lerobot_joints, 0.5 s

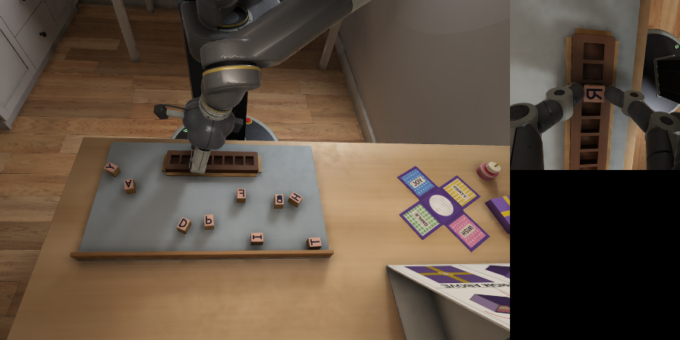R joints -54 66 -85 128 36 73 109, 411 -149 859, -19 -26 -95, -96 23 13, 23, tips 0 -25 175, 30 106 171, 0 21 177, -30 106 171. Torso joints 695. Camera 824 -160 1406, -51 20 -84, 27 96 7
{"j1.pos": -54.2, "j2.pos": 66.1, "j3.pos": -84.8, "j4.pos": 128.2, "j5.pos": 36.0, "j6.pos": 72.7, "j7.pos": 108.9, "grip.pos": 15, "thumb_x.pos": 0.0, "thumb_y.pos": -24.9, "thumb_z.pos": 175.3, "index_x.pos": 30.3, "index_y.pos": 105.6, "index_z.pos": 170.9, "middle_x.pos": 0.0, "middle_y.pos": 21.1, "middle_z.pos": 177.2, "ring_x.pos": -30.3, "ring_y.pos": 105.6, "ring_z.pos": 170.9, "t1.pos": 695.4}

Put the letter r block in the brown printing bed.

{"j1.pos": -56.1, "j2.pos": 67.9, "j3.pos": -85.4, "j4.pos": 129.6, "j5.pos": 38.7, "j6.pos": 70.6, "j7.pos": 110.1, "grip.pos": 5, "thumb_x.pos": 0.0, "thumb_y.pos": -22.4, "thumb_z.pos": 174.6, "index_x.pos": 30.3, "index_y.pos": 106.3, "index_z.pos": 170.1, "middle_x.pos": 0.0, "middle_y.pos": 17.6, "middle_z.pos": 176.1, "ring_x.pos": -30.3, "ring_y.pos": 105.5, "ring_z.pos": 170.9, "t1.pos": 695.4}
